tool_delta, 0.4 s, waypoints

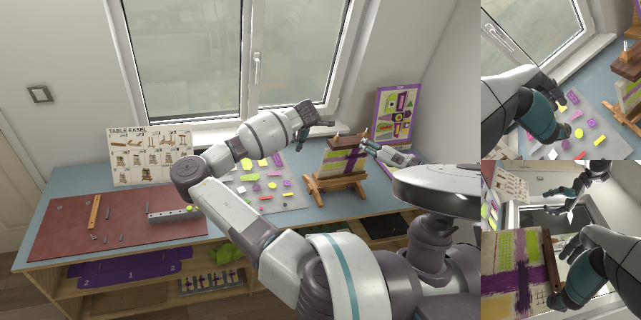R 583 782 956, -15 40 90, -86 -50 8, 76, tips 21 10 153, 30 106 155, 6 107 154. L 258 759 965, 0 100 2, 0 2 -100, 38, tips 21 -29 153, 34 -87 155, 9 -87 154. Base. Camera 1112, 1 67 75, 100 -2 0

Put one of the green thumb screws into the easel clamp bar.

R469548498526526537501t500500500i500500500m500500500 L365536546500500508501t500500500i500500499m500500500 B500500500
